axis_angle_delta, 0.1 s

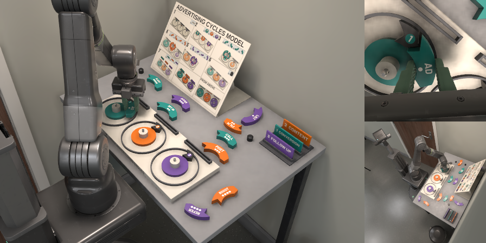R 362 237 54, 1 0 -100, 67 -74 0, 30. Base. Camera -210 -767 1040, 46 57 -68, 77 -63 0

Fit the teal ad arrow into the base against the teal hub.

position: 0.0 0.2 -0.4; rotation: 0.18 -0.17 0.97 0.8; gripper: 0.0
base: 0.0 0.0 0.0
